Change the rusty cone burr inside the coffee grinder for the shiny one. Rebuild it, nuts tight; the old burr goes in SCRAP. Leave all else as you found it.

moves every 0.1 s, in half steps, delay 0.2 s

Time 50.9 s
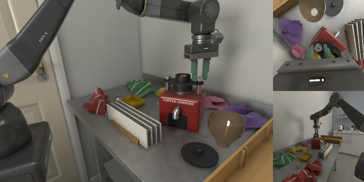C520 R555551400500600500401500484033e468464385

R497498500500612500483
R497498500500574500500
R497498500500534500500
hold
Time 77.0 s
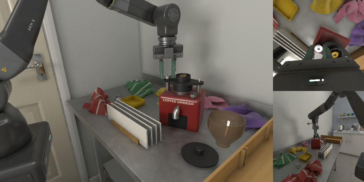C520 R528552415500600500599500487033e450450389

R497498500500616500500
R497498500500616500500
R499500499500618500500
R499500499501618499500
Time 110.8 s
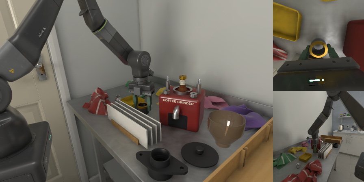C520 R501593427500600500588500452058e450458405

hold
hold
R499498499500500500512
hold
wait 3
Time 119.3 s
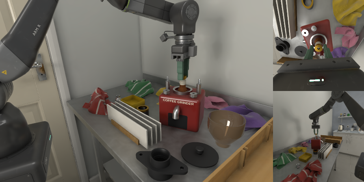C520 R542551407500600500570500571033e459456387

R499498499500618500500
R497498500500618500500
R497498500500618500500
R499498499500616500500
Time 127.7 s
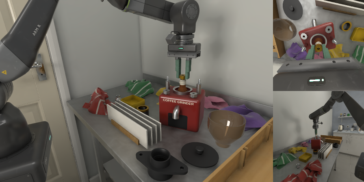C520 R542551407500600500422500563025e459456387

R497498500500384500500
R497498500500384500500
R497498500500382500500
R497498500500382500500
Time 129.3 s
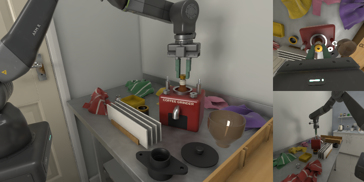C520 R542550408500600500591500459025e458456387

R499498499500382500500
R499498499500382500500
R499498499499382499500
R499498499499382499500
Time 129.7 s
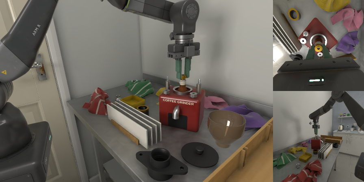C520 R542550408500600500589500545025e458456387

R499498499500382500500
R499498499500388500510
R499498499500426500508
R499500499500474500500
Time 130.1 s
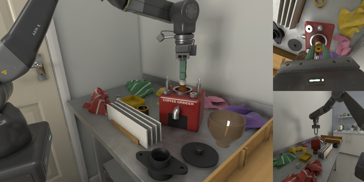C520 R542550407500600500522500598025e458456387

R499500499500538500500
R497498500500592500500
R497498500500614500500
R497498500500618500500
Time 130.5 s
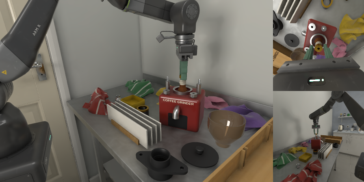C520 R542551407500600500522500598033e459456387

R499498499500618500500
R499498499500618500500
R499498499500618500500
R497498500500618500500
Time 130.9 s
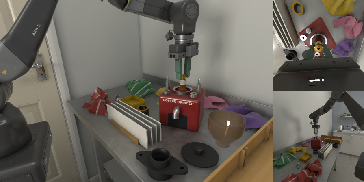C520 R542550407500600500590500544033e458456387

R497498500500618500500
R499500499500618500500
R499500499500618500500
R499498499500618500500
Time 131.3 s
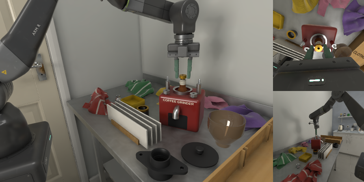C520 R542550407500600500590500457033e458455387

R497498500500616500500
R497498500500616500500
R499498499500618500500
R500498500500618500500
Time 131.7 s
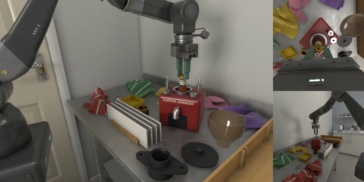C520 R542550407500600500523500403033e458456387

R499500499500618500500
R497500500501618499500
R497498500501618499500
R499496499500618500500
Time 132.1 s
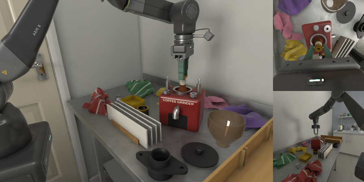C520 R542551407500600500439499421033e459456387

R499498499500618500500
R499500499500618500500
R497498500501616499500
R499498499501610499483
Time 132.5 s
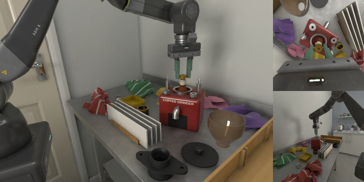C520 R542550407500600500400500499033e459456387

R499498499500574500500
R499500499500534500500
hold
R500498500500502500500
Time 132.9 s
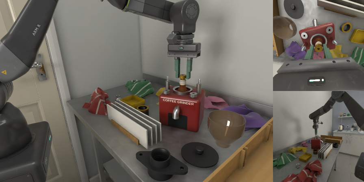C520 R542550407500600500421500561026e458456387

hold
hold
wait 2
R499498499500450500500
R499498499500400500500
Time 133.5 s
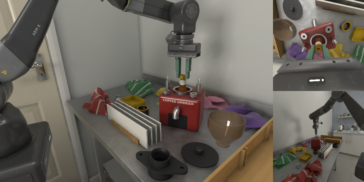C520 R542550407500600500422500563025e459456387

R499498499500382500500
R497498500500382500500
R497498500500382500500
R497498500500382500500
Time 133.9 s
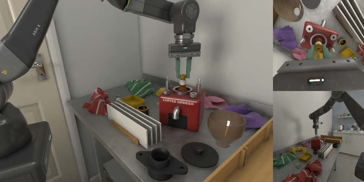C520 R542550407500600500400500509025e459456387

R497498500500382500500
R497498500500382500500
R497498500500382500500
R497498500500384500500
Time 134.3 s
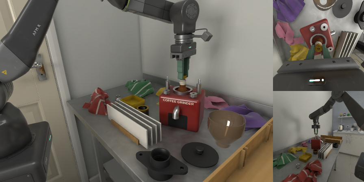C520 R542550407500600500440500420025e458456387

R497498500500384500500
R497498500500382500500
R497498500500382500500
R499498499500382500500
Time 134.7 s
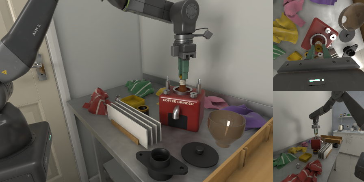C520 R542550407500600500524500403025e458456387

R499498499500382500500
R499498499500382500500
R499498499500382500500
R499498499500382500500
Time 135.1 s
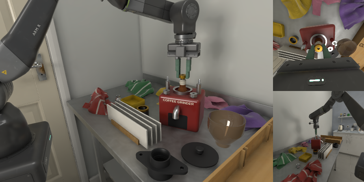C520 R542550408500600500591500458025e458456387

R499498499500382500500
R499498499500382500500
R499498499500382500500
R499498499500382500500
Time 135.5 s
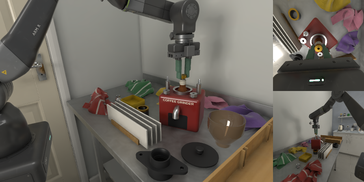C520 R542550408500600500589500545025e458456387

R499498499500382500500
R499498499500390500510
R499498499500426500507
R499498499500474500500
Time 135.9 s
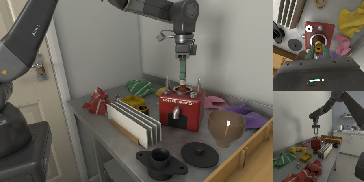C520 R542550407500600500521500598025e458456387

R499498499500538500500
R499498499500592500500
R497498500500614500500
R497498500500618500500
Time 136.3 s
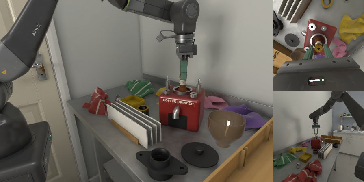C520 R542550407500600500522500598033e458456387

R497500500500618500500
R499500499500618500500
R499498499500618500500
R499498499500618500500
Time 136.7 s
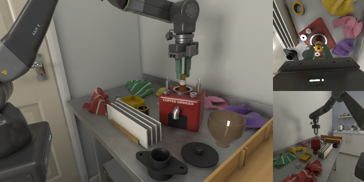C520 R542550407500600500590500544032e458456387

R497498500500618500500
R497498500500618500500
R499498499500616500500
R499500499500616500500
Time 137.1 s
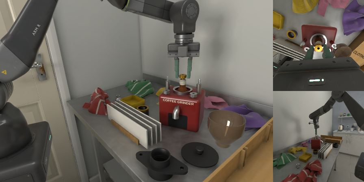C520 R542550407500600500590500457032e458456387

R499500499500618500500
R497498500500618500500
R497498500500618500500
R500498500500618500500
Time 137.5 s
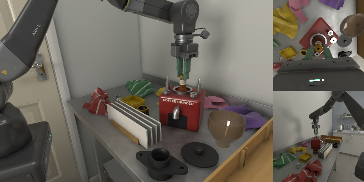C520 R542550407500600500523500403032e458456387

R500498500500618500500
R499498499501618499500
R496498498501618499500
R497498500500618500500
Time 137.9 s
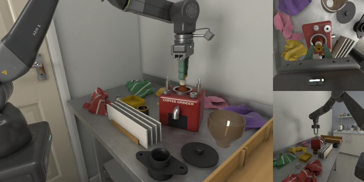C520 R542550408500600500438500421032e459456387

R500500500500618500500
R499500499500616500500
R497498497500616500500
R497498500500610500483
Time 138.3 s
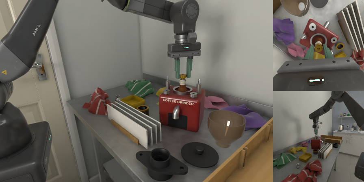C520 R542550408500600500400500499032e459456387

R497498500501574499500
R499498499501534499500
R499498499500512500500
hold
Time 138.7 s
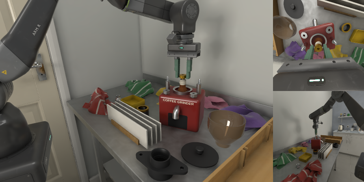C520 R542550407500600500421500561027e458456387

hold
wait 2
R500498500500450500500
R500498500500400500500
R499498499500384500500
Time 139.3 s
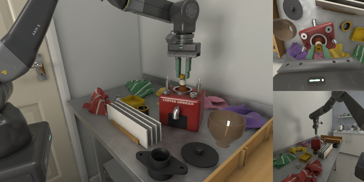C520 R542550407500600500422500563025e458456387

R497496500500382500500
R497496500500382500500
R497496500500382500500
R497496500500382500500
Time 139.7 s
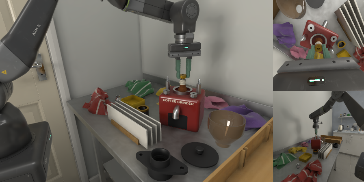C520 R542550407500600500401500487025e458456387

R497496500500382500500
R497496500500382500500
R497496500500382500500
R497494500500382500500
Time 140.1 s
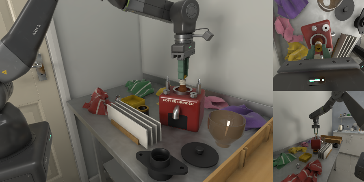C520 R542550407500600500448500414025e458455387

R497494500500382500500
R497494500500382500500
R497494500500382500500
R499494499500382500500
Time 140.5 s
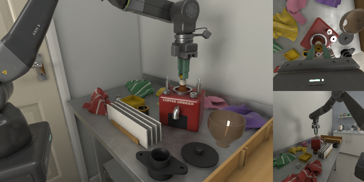C520 R542550407500600500535500406025e458456387

R499494499500382500500
R499494499500382500500
R499492499500382500500
R499492499500382500500
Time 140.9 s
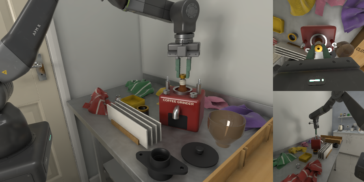C520 R542550408500600500595500469025e458456387

R497498500500382500500
R497500500500382500500
R499500499501382499500
R499498499501384499500
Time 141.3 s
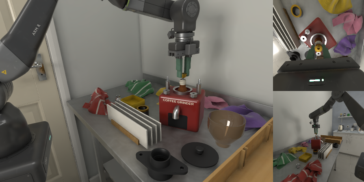C520 R542549408500600500584500555025e458456387

R497498497500392500500
R497498500500432500500
R497498500500476500500
hold
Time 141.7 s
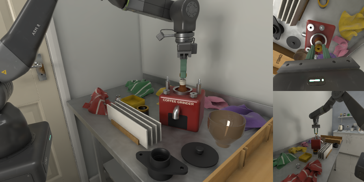C520 R542549407500600500512500599025e458455387

hold
R500480500500504500500
R503464500500512500500
R506470500500536500500
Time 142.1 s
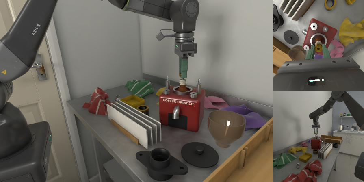C520 R542549407500600500502500600025e458455387

R513486502500564500500
R518494502500584500500
R521496502499596499500
R523498504499602499500
